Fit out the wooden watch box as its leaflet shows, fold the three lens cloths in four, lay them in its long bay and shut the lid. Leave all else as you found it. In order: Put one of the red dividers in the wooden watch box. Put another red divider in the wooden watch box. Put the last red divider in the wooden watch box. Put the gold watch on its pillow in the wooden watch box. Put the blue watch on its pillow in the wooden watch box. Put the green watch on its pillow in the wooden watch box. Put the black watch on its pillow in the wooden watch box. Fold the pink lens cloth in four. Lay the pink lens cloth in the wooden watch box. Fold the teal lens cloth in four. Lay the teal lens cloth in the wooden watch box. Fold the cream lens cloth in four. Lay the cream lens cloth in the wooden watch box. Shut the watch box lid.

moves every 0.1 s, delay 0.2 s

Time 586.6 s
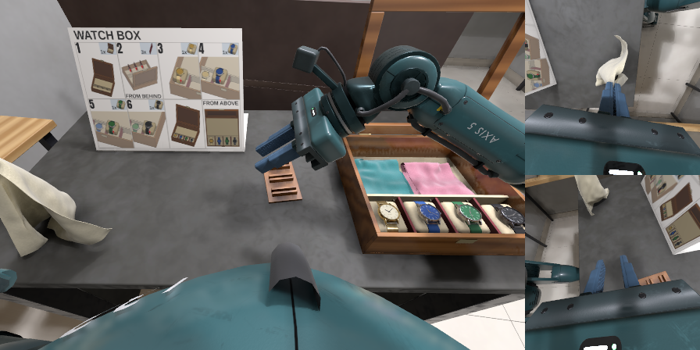C548 R499563316424564502501498600028e605557289 L403550305504600498476499403002e368530248 E506549

L507492502500498500500e502484500
L507492502501498500500
L507492502501498500500
L513485504500496500500e509458492
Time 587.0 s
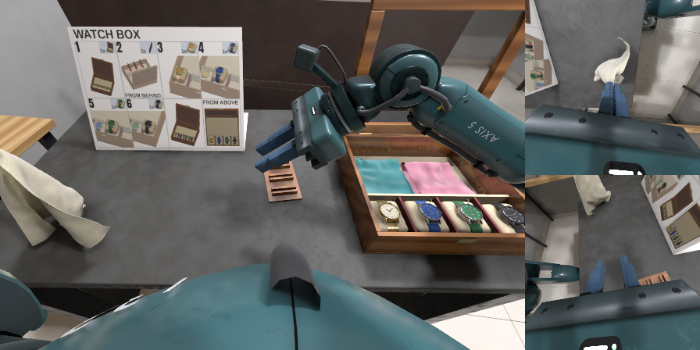C548 R499563316424564502501498600028e605557289 L406547306504600498478499402002e368524249 E506549

L521477506500494499500
L526473506500494499500
L527475506500494497500
L527476505500494496500
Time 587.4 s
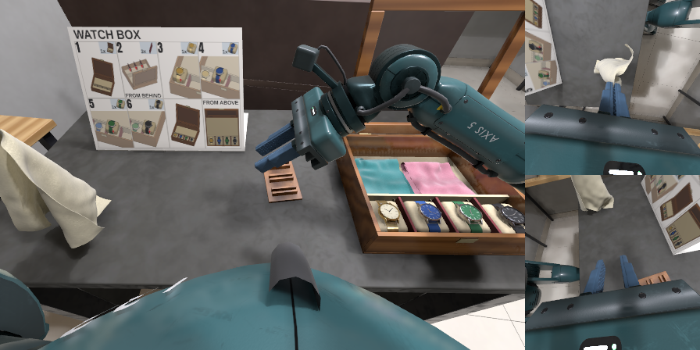C548 R499563316424564502501498600028e605557289 L413539308504600499485499401002e372508247 E506549

L527477504500495495500
L527478503500495495500
L526479503499495495500
L524480503500495495500
